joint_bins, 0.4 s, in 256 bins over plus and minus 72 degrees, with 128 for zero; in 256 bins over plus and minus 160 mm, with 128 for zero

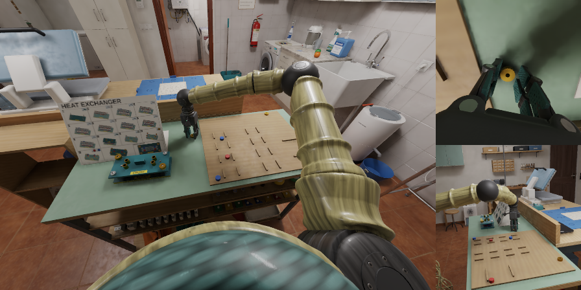R joints 104 32 65 94 -79 -72 -89, 796 -99 21, 0 -1 -100, 54 84 -1, 35. Torso joints 606. Base. Head -19 46. Camera 127 -27 596, 66 -23 -71, -33 -94 0

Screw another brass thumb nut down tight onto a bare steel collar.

128 128 128 128 128 128 128 37 128 128 128 128 128 128
